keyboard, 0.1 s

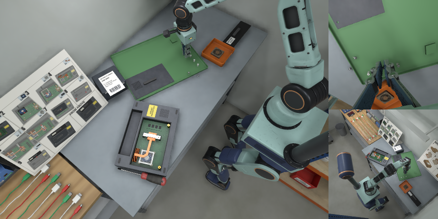R 112 821 727, 13 99 7, -46 -1 89, 7. Base. Camera 884, 0 89 45, 100 0 0

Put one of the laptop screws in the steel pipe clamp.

> d1 f2 w3 i2 l4 x7
